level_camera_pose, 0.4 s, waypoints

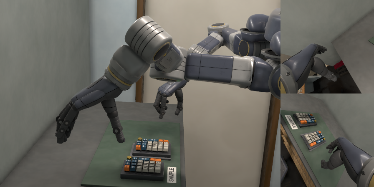R 118 486 1320, 0 100 0, -91 0 -41, 42, tips 17 17 122, 17 83 129, 4 66 117, -11 50 106, -23 39 86. L -93 320 724, 0 100 0, 99 0 -12, 96, tips 15 12 123, 21 -106 124, 4 -106 125, -13 -107 122, -28 -104 102. Base. Camera 607, 1 30 95, 100 -2 0
R530622580500600500409500459042t500500500i500500500m500500500r500500500l500500500 L477580431500600500599500488096t500500500i500500500m500500500r500500500l500500500 B500500500

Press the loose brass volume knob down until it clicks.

R530622580500600500409500459096t498471501i504522496m500540508r499556516l496562518
